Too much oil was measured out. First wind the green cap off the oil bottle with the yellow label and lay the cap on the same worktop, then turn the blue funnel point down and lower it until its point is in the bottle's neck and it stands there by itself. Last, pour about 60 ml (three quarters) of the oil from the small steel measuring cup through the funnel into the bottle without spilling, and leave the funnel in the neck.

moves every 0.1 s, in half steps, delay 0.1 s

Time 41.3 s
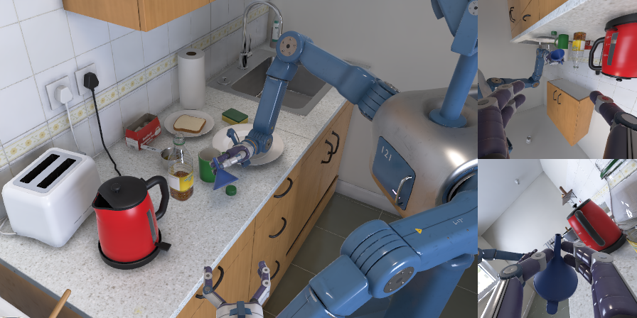C537 R494689495444481419434570529012t500486645i512513647m488517647e557627568 L506688398493500600400500493100t500560645i512442646m488442646e569631364

R490444499448488455500
R486446501448486457500
R482452507448484457500
R475456513450480456500
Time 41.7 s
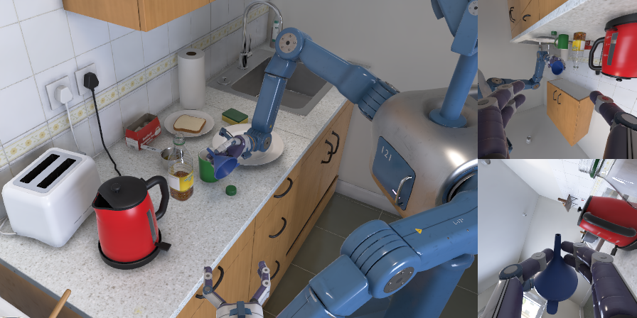C537 R491678493443469424460591493012t500486645i512513647m488517647e555623564 L506688398493500600400500493100t500560645i512442646m488442646e569631364

R469458520450478456500
R465462528450476456500
R464464534450474456500
R464466538452472458500
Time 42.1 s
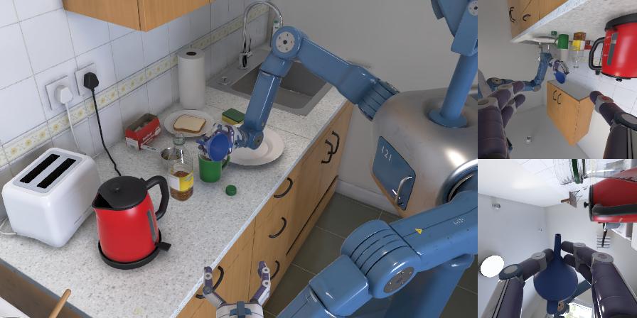C537 R483670497445459427494589455012t500486645i512513647m488517647e551621560 L506688398493500600400500493100t500560645i512442646m488442646e569631364

R464468542454468458500
R468470542460464456500
R470470542464462454500
R474472537471462449500t500503499i500497499m500497498
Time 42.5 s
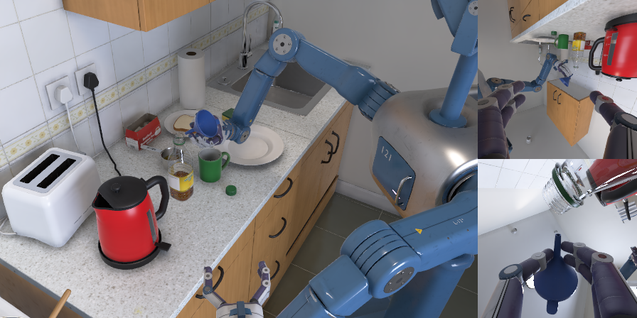C537 R475664504449453428533567433012t500486645i512513647m488517647e550621558 L506688398493500600400500493100t500560645i512442646m488442646e569631364

R478476533479462445500
R482484531489466440500
R484492531499472438500
R487502529509482441500
